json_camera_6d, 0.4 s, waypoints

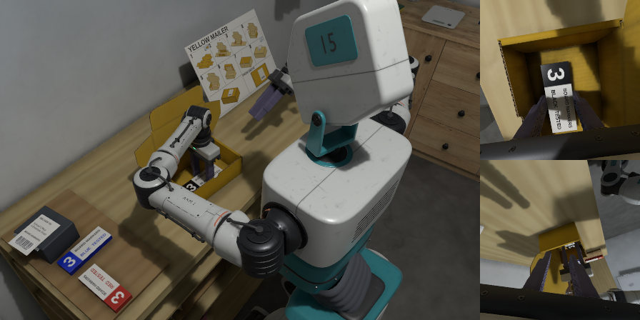R 52 -154 1375, -65 75 14, 32 44 -84, 40. L -123 61 1363, -1 72 69, -72 -49 49, 54. Base. Camera 1025, 0 -71 -70
{"right": {"position": [0.052, -0.154, 1.375], "rotation": [0.689, 0.499, 0.525, 0.324, 0.436, -0.840], "gripper": 0.040}, "left": {"position": [-0.123, 0.061, 1.363], "rotation": [-0.693, 0.497, -0.522, -0.721, -0.486, 0.494], "gripper": 0.054}, "base": [0.000, 0.000, 0.000]}

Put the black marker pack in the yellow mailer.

{"right": {"position": [0.052, -0.154, 1.376], "rotation": [0.690, 0.499, 0.524, 0.324, 0.435, -0.840], "gripper": 0.040}, "left": {"position": [-0.124, 0.064, 1.365], "rotation": [-0.693, 0.496, -0.522, -0.720, -0.477, 0.503], "gripper": 0.072}, "base": [0.000, 0.000, 0.000]}
